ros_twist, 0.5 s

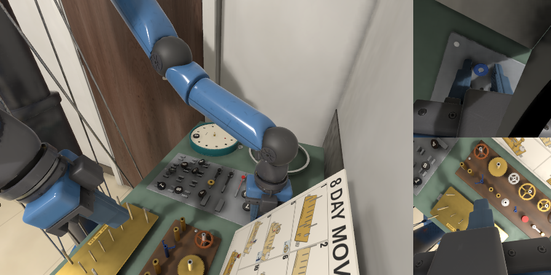R 344 -219 189, 34 31 -89, 67 -74 0, 0. L 578 -24 15, 0 0 -100, -99 -12 0, 32. Base. Camera 545 -371 477, -25 79 -56, 96 29 -2

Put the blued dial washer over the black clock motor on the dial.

right_twist: {linear: {x: 0.000, y: 0.000, z: 0.000}, angular: {x: 0.00, y: 0.00, z: 0.00}}
right_gripper: {position: 0.000}
left_twist: {linear: {x: 0.000, y: -0.001, z: 0.000}, angular: {x: 0.00, y: 0.00, z: 0.00}}
left_gripper: {position: 0.017}
cmd_vel: {linear: {x: 0.000, y: 0.000}, angular: {z: 0.000}}
